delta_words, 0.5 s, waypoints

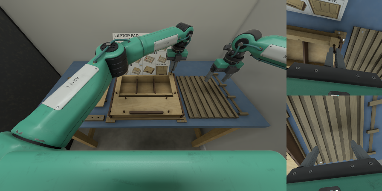R 414 377 410, 0 100 0, 100 0 -1, 90. L 193 386 530, 0 100 0, 100 0 0, 7. Base. Head 0 52. Camera 505, 0 79 62, 100 0 0

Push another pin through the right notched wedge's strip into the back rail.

R right 0 L down 19 close 7
